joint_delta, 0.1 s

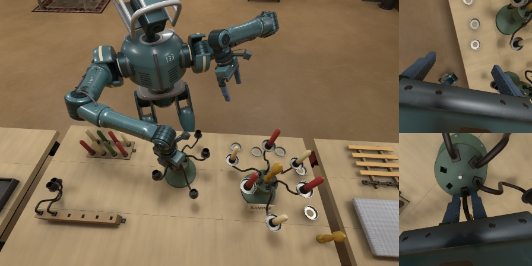R joints 105 11 -105 72 -72 84 -74, 525 -30 154, 0 0 -100, 75 66 0, 22. L joints 152 61 -114 132 -72 104 109, 328 287 311, 30 30 -91, 72 -69 1, 110. Torso joints 338. Base. Camera 851 -12 846, -54 16 -83, 27 96 1

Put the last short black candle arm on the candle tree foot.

R519500512494512523496500 L500500500501500500500500 B500500500
